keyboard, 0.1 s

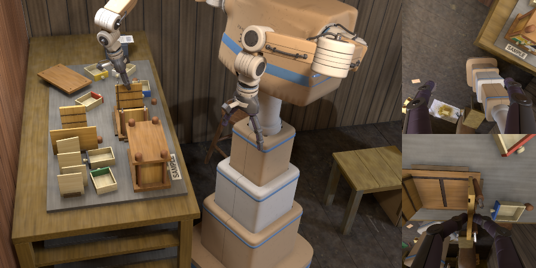R -245 1065 1682, 26 96 7, -23 -1 97, 3, tips 0 -8 145, 0 11 145. L 162 883 1154, 0 100 0, -66 0 75, 126, tips 0 75 146, 0 -74 147. Base. Camera 1205, 3 61 79, 100 -4 0

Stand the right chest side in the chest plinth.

R> x3
